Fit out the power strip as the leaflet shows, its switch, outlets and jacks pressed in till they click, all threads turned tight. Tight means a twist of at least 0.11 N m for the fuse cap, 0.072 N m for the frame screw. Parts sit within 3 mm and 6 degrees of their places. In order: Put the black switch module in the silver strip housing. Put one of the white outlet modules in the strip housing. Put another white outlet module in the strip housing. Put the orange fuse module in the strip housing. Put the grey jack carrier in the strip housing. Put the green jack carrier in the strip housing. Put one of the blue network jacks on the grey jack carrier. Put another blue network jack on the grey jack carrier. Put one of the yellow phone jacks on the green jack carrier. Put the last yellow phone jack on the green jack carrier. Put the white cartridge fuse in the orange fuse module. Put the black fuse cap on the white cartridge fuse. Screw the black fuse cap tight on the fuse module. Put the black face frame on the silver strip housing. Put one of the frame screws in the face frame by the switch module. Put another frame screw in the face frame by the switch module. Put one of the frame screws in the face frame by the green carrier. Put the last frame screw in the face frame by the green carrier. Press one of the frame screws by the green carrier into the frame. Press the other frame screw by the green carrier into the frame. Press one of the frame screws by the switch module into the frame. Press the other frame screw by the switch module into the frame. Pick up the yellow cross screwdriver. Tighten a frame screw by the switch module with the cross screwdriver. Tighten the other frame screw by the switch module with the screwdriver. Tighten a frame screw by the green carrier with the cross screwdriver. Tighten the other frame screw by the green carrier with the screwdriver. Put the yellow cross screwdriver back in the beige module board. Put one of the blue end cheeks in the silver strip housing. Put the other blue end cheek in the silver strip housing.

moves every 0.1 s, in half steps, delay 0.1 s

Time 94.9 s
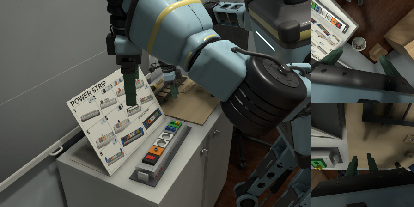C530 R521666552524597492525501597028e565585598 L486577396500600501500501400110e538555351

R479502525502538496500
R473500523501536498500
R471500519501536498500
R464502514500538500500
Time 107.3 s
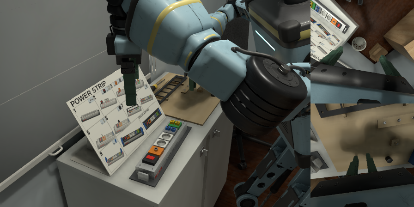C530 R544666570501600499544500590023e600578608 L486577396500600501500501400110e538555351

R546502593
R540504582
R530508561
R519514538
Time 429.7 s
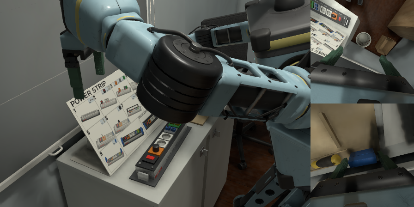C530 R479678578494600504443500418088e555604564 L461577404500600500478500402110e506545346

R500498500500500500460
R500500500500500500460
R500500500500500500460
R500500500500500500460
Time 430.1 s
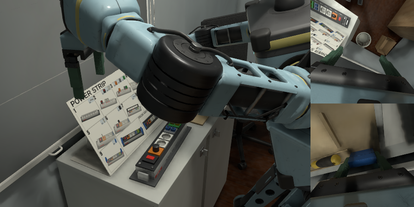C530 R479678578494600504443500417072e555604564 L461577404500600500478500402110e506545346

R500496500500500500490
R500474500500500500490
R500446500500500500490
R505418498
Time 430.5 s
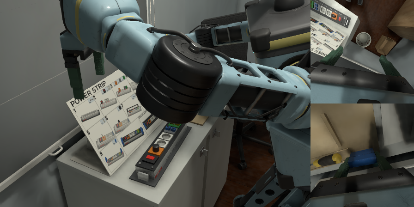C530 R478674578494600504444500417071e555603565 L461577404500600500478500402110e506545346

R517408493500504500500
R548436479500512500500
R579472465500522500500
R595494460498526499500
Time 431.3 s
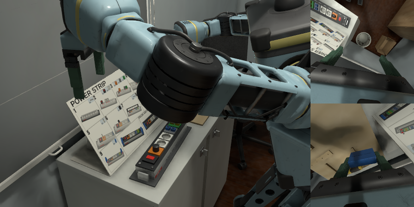C530 R507658564495600506423500436071e581595581 L461577404500600500478501402110e506545346

R551502405499534497500
R521502397499534497500
R497502392498532499500
R480500390498528499500
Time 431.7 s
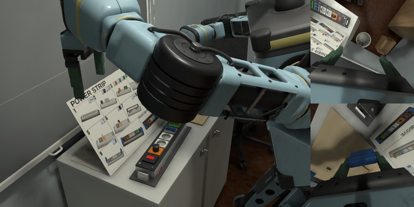C530 R516658543497600507409500458071e583597581 L461577404500600500478500402110e506545346

R470500392498526499500e419530456
R466500392499526502500
R465500394499528502500
R466500397500528500500
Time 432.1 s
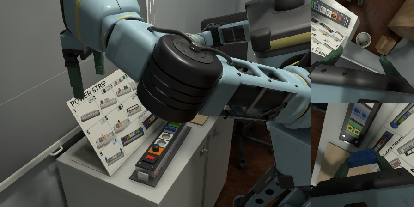C530 R509659520498600507403500477071e566604572 L461577404500600500478500402110e506545346

R467498395500526500500
R467500395499526502500
R467500395499526502500
R468500396500526500500
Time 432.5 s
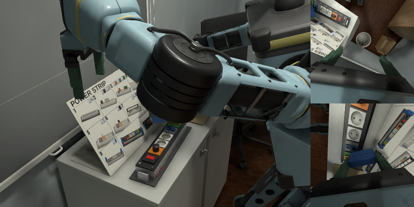C530 R502659497500600507400500498071e550610555 L461577404500600500478500402110e506545346

R469500394500526500500e436492416
R468500397499526502500e441484416
R466498397499526502500
R467500395498526499500
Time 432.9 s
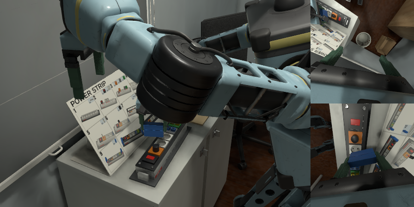C530 R494659474501600507402500518071e536610536 L461577404500600500478500402110e506545346

R467498395500526500500
R467498395499526502500
R468502400499524502500
R475518419499520502500
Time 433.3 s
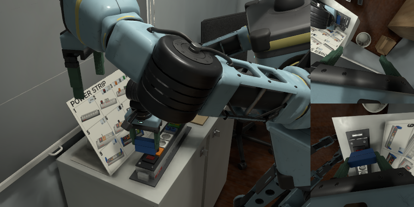C530 R487659450503600507407501537071e529609513 L461577404500600500478500402110e506545346

R483534447499512502500
R492536476
R496528494499502502500
R497520501
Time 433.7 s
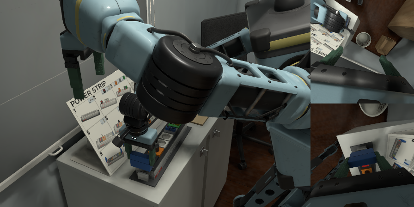C530 R484665440503600506410500545071e528609498 L461577404500600500478500402110e506545346

R500512500
R501506498
R500504500
hold
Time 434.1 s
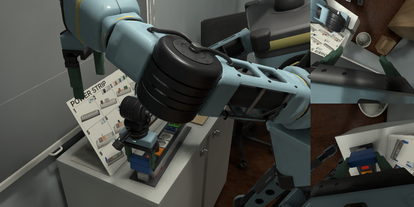C530 R484667440503600506411500545071e529610498 L461577404500600500478500402110e506545346

hold
hold
R504500500501498498500
R507500499
R505508498
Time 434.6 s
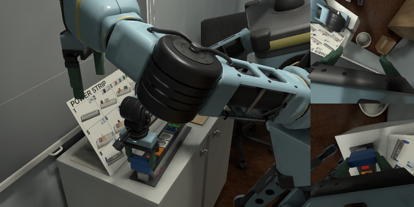C530 R484668441503600507410500544071e529610498 L461577404500600500478500402110e506545346

R503516499
R500518500
R501514503
R500514504
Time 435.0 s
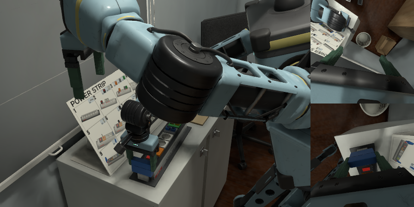C530 R485671440504600507410500544071e529611497 L461577404500600500478500402110e506545346

R501518503
R502524501
R500528500
R500528500
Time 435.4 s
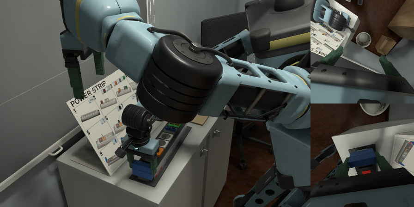C530 R485675441504600507410500544071e530613497 L461577404500600500478500402110e506545346

R500528500
R500518500
hold
hold
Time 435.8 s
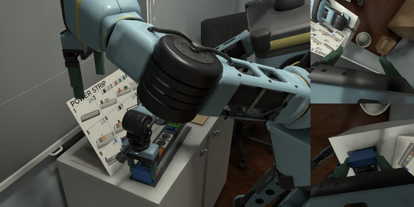C530 R485679441503600507410500544071e531614496 L461577404500600500478500402110e506545346

R500504500
R500500500500500500510
R500500500500500500509
hold
hold
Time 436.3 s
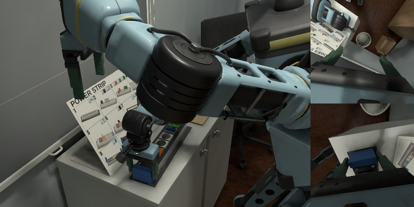C530 R485679441504600507410500544080e531614496 L461577404500600500478500402110e506545346

R500496500
R500474500
R502448505e493490519
R513434524e495492547
R528438547498502499500
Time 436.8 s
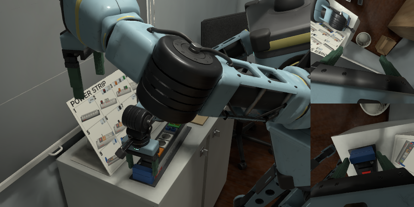C530 R485674441503600507410500544080e530613498 L461577404500600500478501402110e506545346

R543462572498504499500
R554488591500504500500
R558500595498504499500
R558498595498504499500
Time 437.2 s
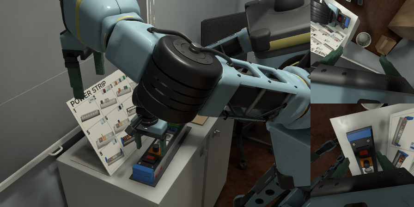C530 R494665456503600506411500546080e532614518 L461577404500600500478501402110e506545346

R558498595500504500500
R558500595500504500500
R558500595498504499500
R558500595498504499503
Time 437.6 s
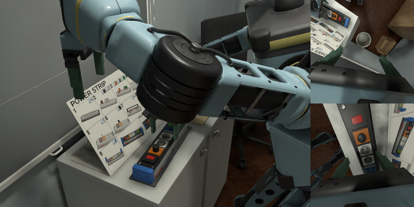C530 R507664477502600505413499549080e542616541 L461577404500600501478501402110e506545346

R558500595
R557500594499504497500
R557500594498504499500
R557500594500504500500
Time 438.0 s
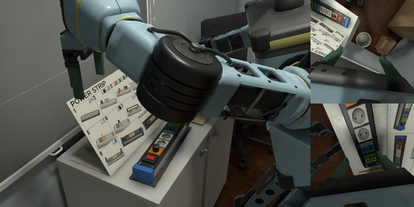C530 R519664498502600503414500551083e558614561 L461577404500600500478501402110e506545346

R558500595500504500500
R558498595
R557498594498504499500
R557498594
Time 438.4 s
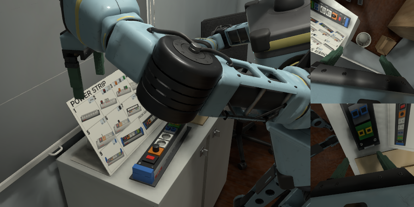C530 R532663519501600503415500553083e579606577 L461577404500600500478501402110e506545346

R557498597500504500500
R557498592499504502503
R557500592
R558498595500504500500
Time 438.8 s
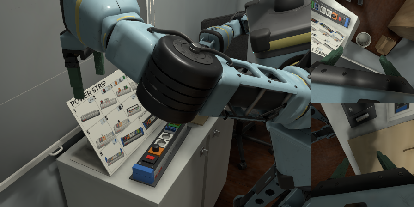C530 R545663539501600501417500556086e602592585 L461577404500600500478501402110e506545346

R558498595498504499500
R557498597498504499500
R557498597500504500500
R558498595500504500500
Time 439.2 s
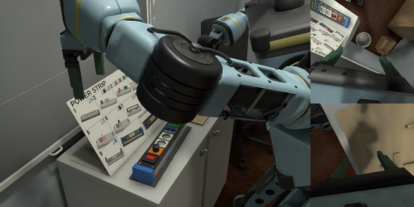C530 R557662560501600500418501558086e621574585 L461577404500600500478501402110e506545346

R560498596e547448481
R558498595500504500500e543460481
R558498595500504500500
R559500593500504500500
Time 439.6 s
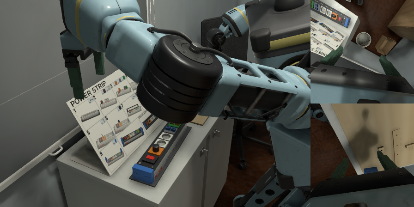C530 R570662581500600500420500560086e632562582 L461577404500600501478501402110e506545346

R556498590
R552498585501502498500
R543506568501502498500
R527512544500502500500
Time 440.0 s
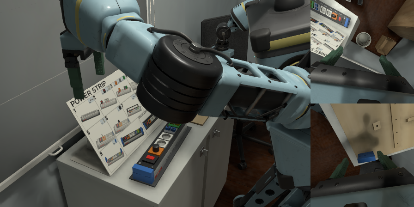C530 R582661601500600500422500562086e636557579 L461577404500600500478501402110e506545346

R514514522
R504512506
R502510501
R500506500
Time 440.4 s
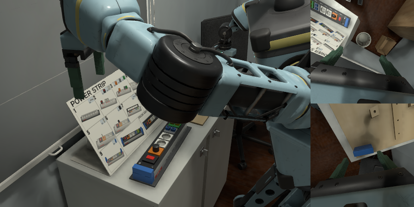C530 R586664607500600500422500563086e635558579 L461577404500600500478500402110e506545346

hold
hold
hold
R497520501
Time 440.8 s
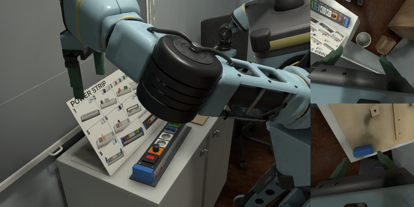C530 R586665607500600500422500563086e635559580 L461577404500600500478500402110e506545346

R494542504500502500500
R496548505
R497542501
R501538498
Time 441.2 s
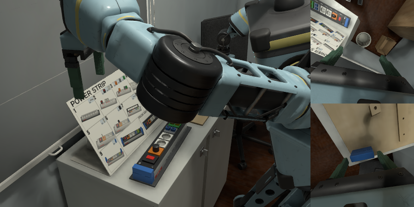C530 R585673608501600500423501564086e632563582 L461577404500600500478500402110e506545346

R501534498
R499520502502500501500
hold
hold
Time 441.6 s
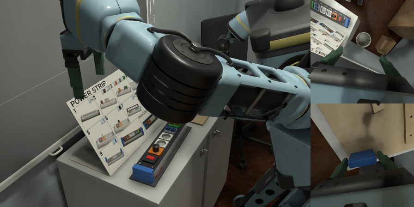C530 R585679608500600500423500564086e629567583 L461577404500600500478500402110e506545346

R501500498500500500460
R501500498500500500460
R500500500500500500460
R500500500500500500460
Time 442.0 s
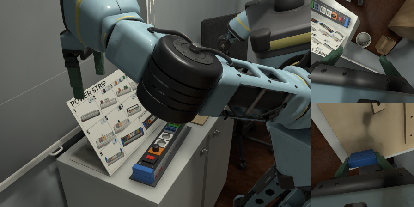C530 R585679608500600501423500564071e629566583 L461577404500600500478500402110e506545346

R500496500500500500490
R500476500500500500490
R500450500500500500490e526476488
R498422499
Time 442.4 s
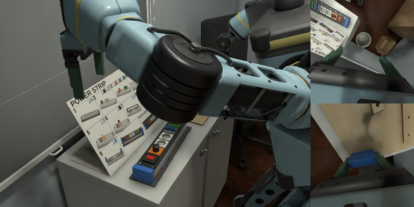C530 R585675608500600501423500564071e630565583 L461577404500600500478500402110e506545346

R492410489
R472432462500498500500
R452466434500494500500
R442488418498494499500
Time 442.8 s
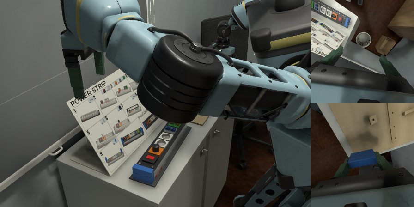C530 R581659602500600501422499563071e636557579 L461577404500600500478500402110e506545346

R439498415498494499500
R437500414500494500500
R437500414499494502500
R437500414499494502500
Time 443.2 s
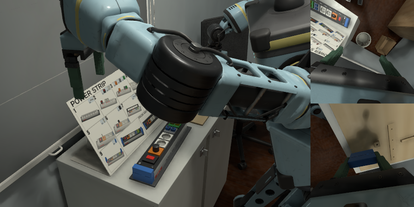C530 R568658583501600501419500559071e632560581 L461577404500600500478500402110e506545346

R438500412499494502500
R438500412500494500500
R439500415500492500500
R437500414500492500500
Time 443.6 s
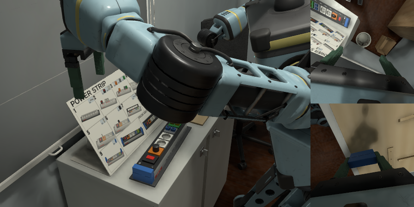C530 R554659564500600501416500555071e622571585 L461577404500600500478500402110e506545346

R438500412500494500500
R438500412500494500500e414572498
R438500412499494502500e411566490
R439500415499494502500
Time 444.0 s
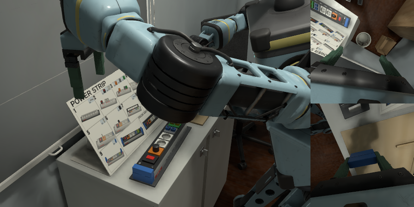C530 R541659545500600501413500550071e606588586 L461577404500600500478500402110e506545346

R442502414498494499500
R440502413500494500500
R444508419500494500500
R461524443
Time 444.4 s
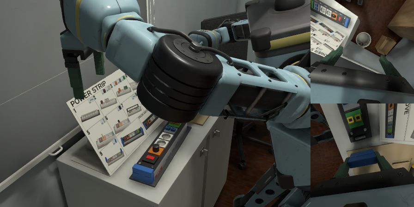C530 R528659526500600500411500546071e585602580 L461577404500600500478500402110e506545346

R479538470500498500500
R493536488499498502500
R499526497
R502516501
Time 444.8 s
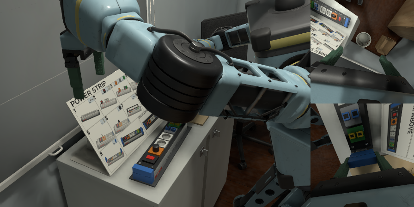C530 R523666520500600500410500544071e577609574 L461577404500600500478500402110e506545346

R500510500
hold
R500502500
hold
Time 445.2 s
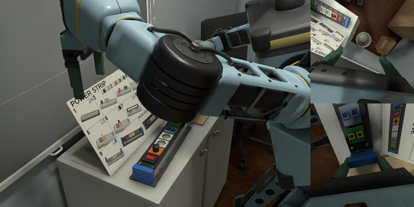C530 R523668520500600500410500544071e577610574 L461577404500600500478500402110e506545346

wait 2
R503500499
R504502497500502500500
R504508497
R501514498
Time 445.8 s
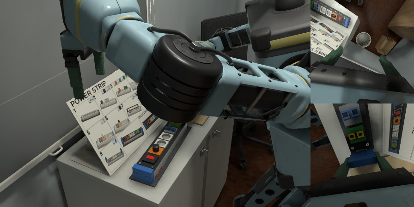C530 R524669519500600500411500545071e577610574 L461577404500600500478500402110e506545346

R499516497
R497514496
R497514496500500500500
R499518497
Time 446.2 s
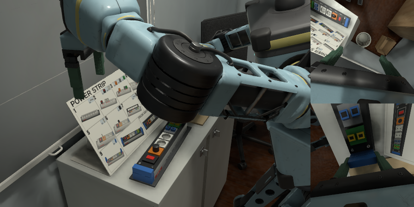C530 R524672519500600500411500545071e577612573 L461577404500600500478500402110e506545346

R501522498
R502528501
R500530500
R500528500
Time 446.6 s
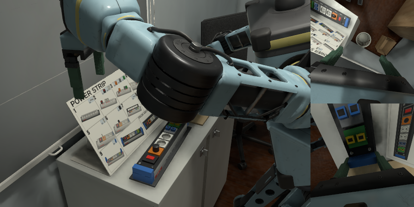C530 R524677519500600500411500545071e578614572 L461577404500600500478500402110e506545346

R500516500
hold
hold
hold
R502504501
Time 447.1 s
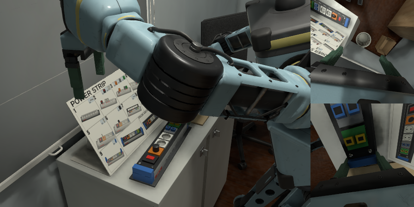C530 R524679519500600500411500545071e577615571 L461577404500600500478500402110e506545346

R502502501500500500510
R500502500500500500509
R500500500
hold
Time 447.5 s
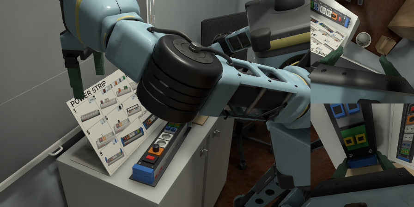C530 R524680519501600500411500545080e577615571 L461577404500600500478500402110e506545346

R500494500
R500476500
R499452502
R499428502
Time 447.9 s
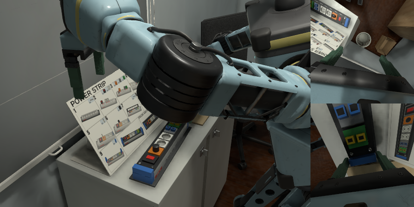C530 R524676519500600500411500545080e578614572 L461577404500600500478500402110e506545346

R498410499e486462515
R498404499
R499406502
R500426500
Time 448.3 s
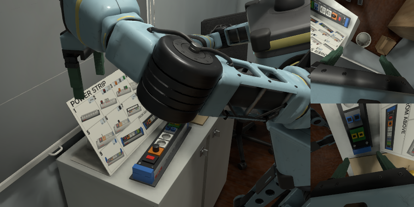C530 R524657519500600500411500545080e575607575 L461577404500600500478500402110e506545346

R500450500
R500474500
hold
R500500500
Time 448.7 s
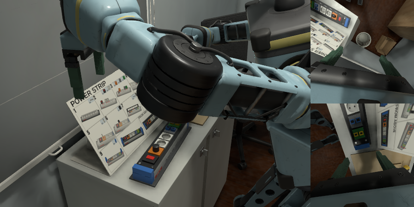C530 R524647519500600500411500545080e573603576 L461577404500600500478500402110e506545346

hold
hold
hold
hold
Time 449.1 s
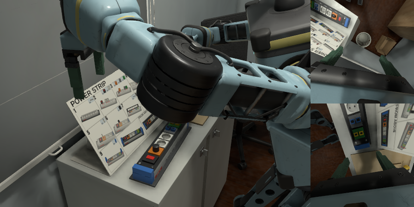C530 R524647519500600500411500545080e573603576 L461577404500600500478500402110e506545346

hold
hold
hold
hold
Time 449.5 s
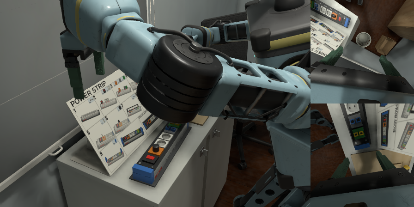C530 R524647519500600500411500545080e573603576 L461577404500600500478500402110e506545346

done
